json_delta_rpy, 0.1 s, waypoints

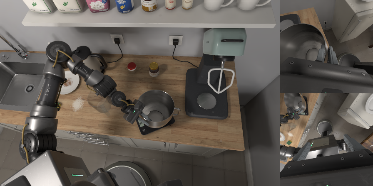R 295 -117 1589, 0 0 -100, 0 -100 0, 110. L 485 125 1101, 30 -66 -69, -95 -28 -15, 12. Camera 378 -117 1956, 18 41 -89, 79 -60 -12

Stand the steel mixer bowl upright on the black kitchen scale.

{"right": {"position": {"x": -1.0, "y": -0.2, "z": 0.2}}, "left": {"position": {"x": 1.9, "y": 0.7, "z": -24.3}, "rotation": {"roll": 5.1, "pitch": -8.9, "yaw": -0.6}, "grip": 0.00}}
